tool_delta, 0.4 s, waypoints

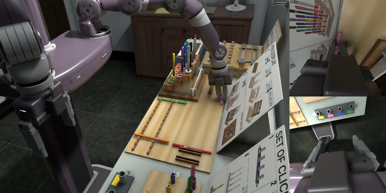R -234 365 401, 0 100 0, -35 0 -94, 94. L 305 632 890, 17 98 -9, -91 19 37, 18. Base. Camera 1459, -4 56 83, 100 8 0

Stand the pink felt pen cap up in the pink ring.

R500500500 L500501504500500500500 B500500500
